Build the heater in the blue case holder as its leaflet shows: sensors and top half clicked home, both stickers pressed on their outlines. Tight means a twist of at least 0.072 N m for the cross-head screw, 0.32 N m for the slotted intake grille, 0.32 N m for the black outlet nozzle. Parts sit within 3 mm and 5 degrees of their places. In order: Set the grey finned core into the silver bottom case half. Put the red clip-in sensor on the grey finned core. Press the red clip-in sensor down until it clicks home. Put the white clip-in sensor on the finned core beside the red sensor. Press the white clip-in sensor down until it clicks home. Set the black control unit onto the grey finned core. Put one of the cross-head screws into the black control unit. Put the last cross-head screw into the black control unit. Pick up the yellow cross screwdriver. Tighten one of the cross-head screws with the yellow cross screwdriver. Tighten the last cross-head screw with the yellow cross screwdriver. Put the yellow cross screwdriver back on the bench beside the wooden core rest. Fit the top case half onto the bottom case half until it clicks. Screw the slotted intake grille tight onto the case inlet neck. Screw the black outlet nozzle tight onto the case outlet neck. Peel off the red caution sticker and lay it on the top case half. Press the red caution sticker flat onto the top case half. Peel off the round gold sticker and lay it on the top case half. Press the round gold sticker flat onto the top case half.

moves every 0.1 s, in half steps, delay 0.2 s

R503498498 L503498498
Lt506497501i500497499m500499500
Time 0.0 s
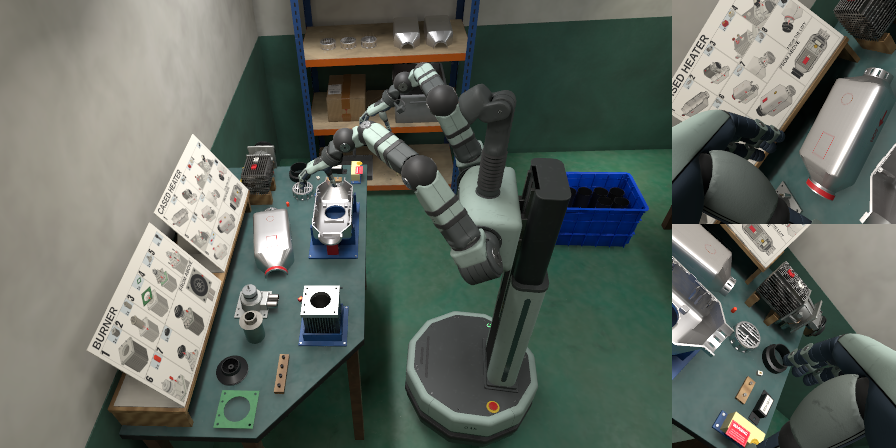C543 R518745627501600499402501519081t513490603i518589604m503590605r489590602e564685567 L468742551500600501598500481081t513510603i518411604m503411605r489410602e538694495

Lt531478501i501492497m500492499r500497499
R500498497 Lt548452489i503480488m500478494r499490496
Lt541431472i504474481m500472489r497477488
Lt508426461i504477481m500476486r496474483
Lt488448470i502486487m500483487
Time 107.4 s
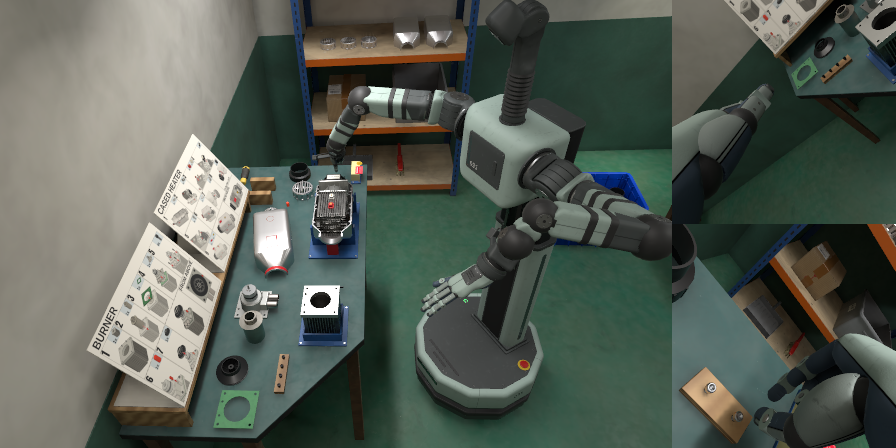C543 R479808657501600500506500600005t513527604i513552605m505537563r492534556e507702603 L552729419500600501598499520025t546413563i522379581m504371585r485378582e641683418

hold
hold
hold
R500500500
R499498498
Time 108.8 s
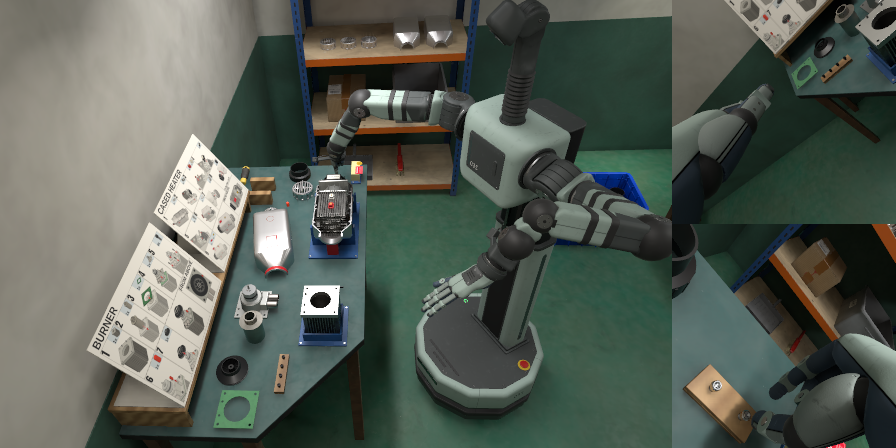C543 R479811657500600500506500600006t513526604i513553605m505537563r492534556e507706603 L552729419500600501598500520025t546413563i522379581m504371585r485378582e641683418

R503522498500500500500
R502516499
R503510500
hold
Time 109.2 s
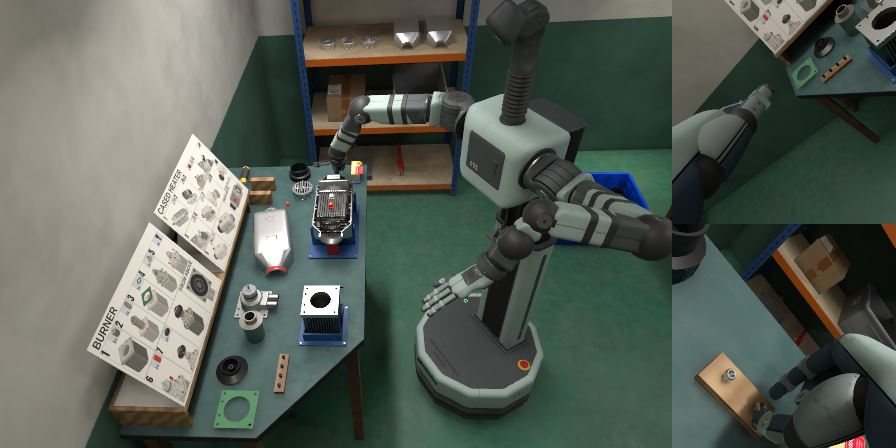C543 R480816656500600500506500600006t513526604i513553605m505537563r492534556e507711603 L552729419500600501598500520025t546413563i522379581m504371585r485378582e641683418

hold
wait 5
Rt499503500i500496500
Rt500504500i501495500
Rt500504500
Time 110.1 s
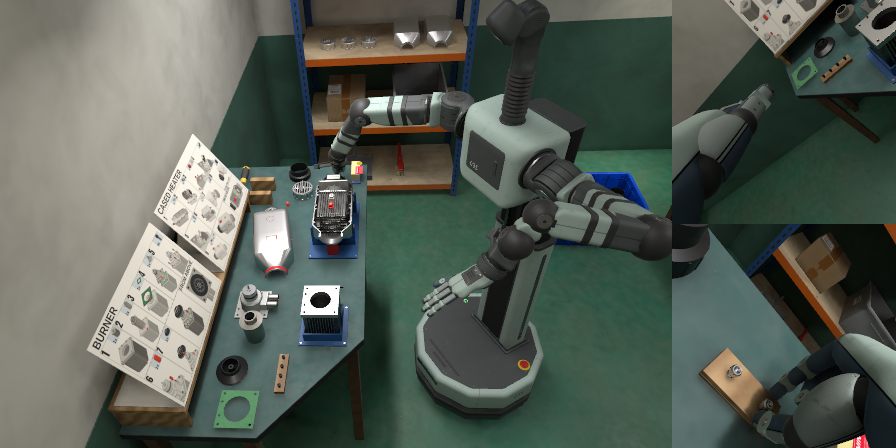C543 R480817656500600500506500600006t513526604i513553605m505537563r492534556e507711603 L552729419500600501598500520025t546413563i522379581m504371585r485378582e641683418

Rt500501500i500497499
Rt500502499i500497499m500500498r500500499
Rt500503499i500497499r500500498
Rm500500498
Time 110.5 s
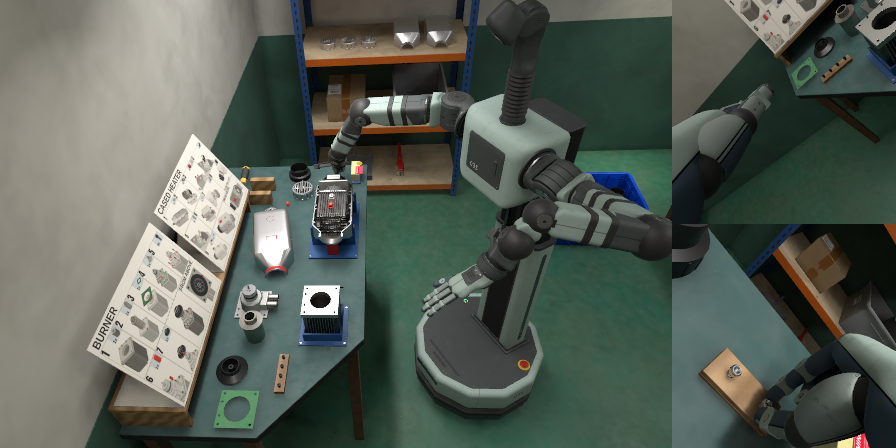C543 R480817656500600500506500600001t513529604i513548605m505537562r492534556e507711603 L552729419500600501598500520025t546413563i522379581m504371585r485378582e641683418

Rm500500498r500500498
hold
hold
R503464498499502498500
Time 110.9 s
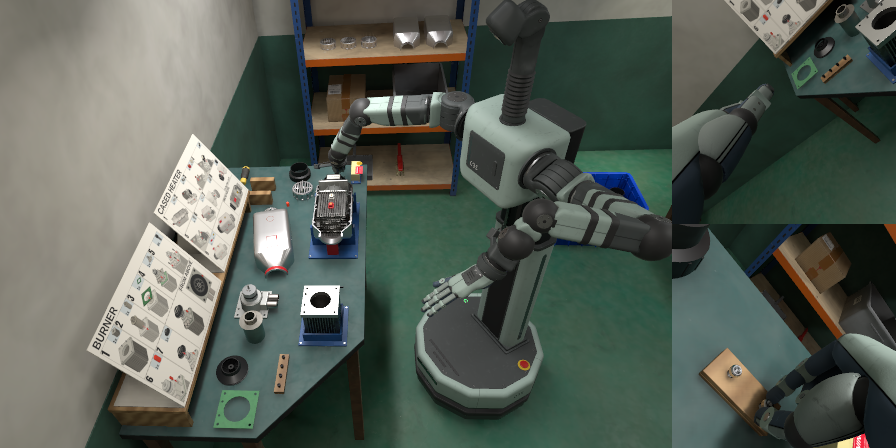C543 R480817656500600500506500600000t513529604i513548605m505537560r492534553e507711603 L552729419500600501598500520025t546413563i522379581m504371585r485378582e641683418

R502426493498504497500
R498400484495508497500
R496390472492512496500
R492392458492514496500
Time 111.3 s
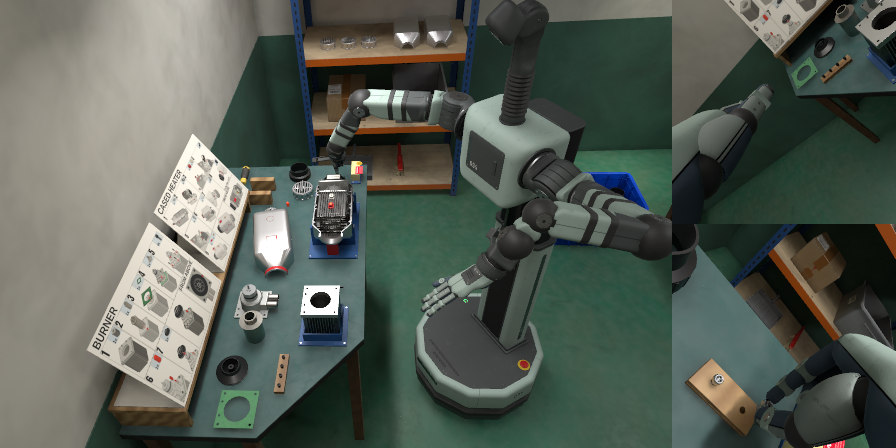C543 R480804655502600498509502600000t513529604i513548605m505537559r492534553e507698603 L552729419500600501598499520025t546413563i522379581m504371585r485378582e641683418

R488404440491516495500
R482420420491516495500
R478434405491514495500
R478442398491514495500
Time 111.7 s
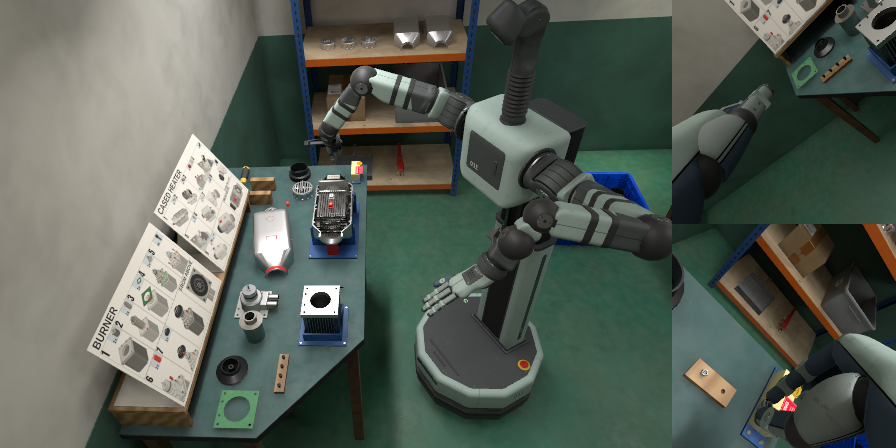C543 R477784642504600491520508598000t513529604i513548605m505537559r492534553e510680599 L552729419500600501598500520025t546413563i522379581m504371585r485378582e641683418

R476444396491516495500
R478448398491514495500
R480458404492512496500
R483482427493510498500
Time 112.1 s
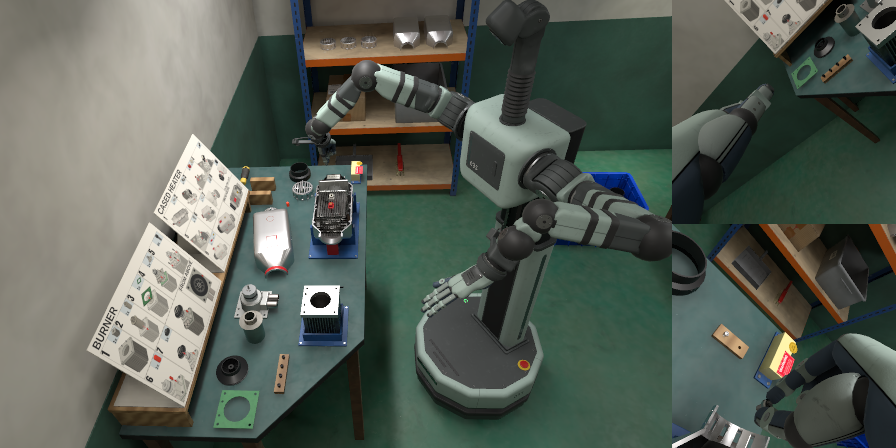C543 R471772619506599484531513594000t513529604i513548605m505537559r492534553e511673589 L552729418500600501598499520025t546413563i522379581m504371585r485378582e641683418

R490506455495508497500
R497512480
hold
hold
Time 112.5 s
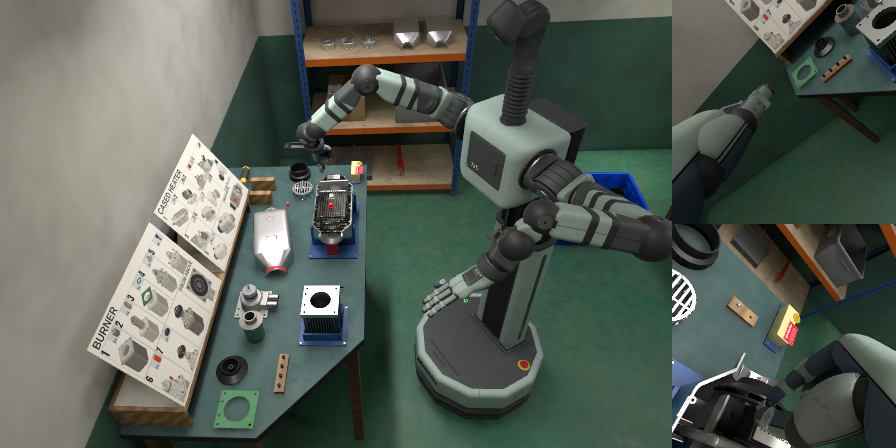C543 R468771607507598481537516592000t513529604i513548605m505537559r492534553e510674583 L552729418500600501598499520025t546413563i522379581m504371585r485378582e641683418

hold
R503506500498500501500
R503516498500500503500
R503524498
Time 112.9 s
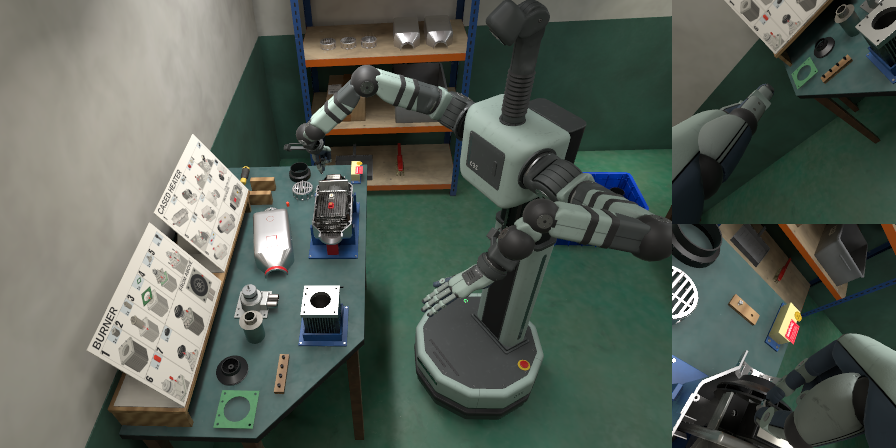C543 R468771607507598480537516592000t513529604i513548605m505537559r492534553e510674584 L552729418500600501598500520025t546413563i522379581m504371585r485378582e642683418

R503526498
R503524498
R503518498
R503508498
